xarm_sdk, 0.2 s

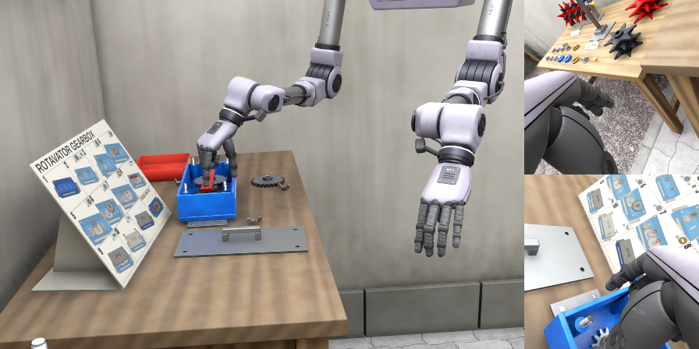R 496 -344 934, 0 0 -100, 95 -31 0, 52, tips 15 1 126, 25 93 128, 5 43 74, -11 40 65, -27 38 58. L 595 242 916, 0 0 -100, -100 0 0, 96, tips 15 12 123, 26 -105 124, 5 -106 125, -16 -106 122, -40 -102 103. Base. Camera 1624 567 1369, -79 -54 -29, -55 83 -5
right.set_servo_cartesian([495.5, -343.7, 933.8, -180.0, 0.0, 71.7])
right.set_gripper_position(460)
right.move_thumb(15.2, 1.0, 126.1)
right.move_index(24.6, 92.5, 127.8)
right.move_middle(5.0, 43.3, 73.6)
right.move_ring(-11.3, 40.4, 65.2)
right.move_little(-27.1, 37.6, 58.4)
left.set_servo_cartesian([595.4, 242.3, 916.3, -180.0, 0.0, -90.1])
left.set_gripper_position(850)
left.move_thumb(15.0, 12.0, 123.1)
left.move_index(25.9, -105.4, 124.4)
left.move_middle(5.0, -106.2, 125.3)
left.move_ring(-16.1, -106.3, 121.7)
left.move_little(-39.7, -102.0, 103.2)
base.move(0.0, 0.0, 0.0)

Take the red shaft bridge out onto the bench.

right.set_servo_cartesian([487.6, -354.7, 931.5, -180.0, 0.0, 66.5])
right.set_gripper_position(507)
right.move_thumb(15.2, -1.7, 124.4)
right.move_index(25.4, 96.9, 125.9)
right.move_middle(5.0, 43.3, 74.0)
right.move_ring(-11.4, 39.6, 66.1)
right.move_little(-27.0, 37.6, 60.1)
left.set_servo_cartesian([595.7, 242.8, 916.5, -179.9, 0.0, -90.0])
base.move(0.0, 0.1, 0.0)
